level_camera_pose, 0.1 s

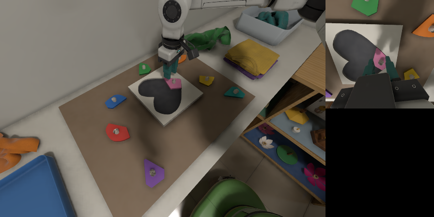R 31 358 379, 0 100 0, 60 0 80, 32. Base. Head -40 60. Camera 434, 0 87 50, 100 0 0
R508590345500600500560500580032 B500500500 E500500

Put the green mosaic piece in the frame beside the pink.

R497587352500600500569500572032
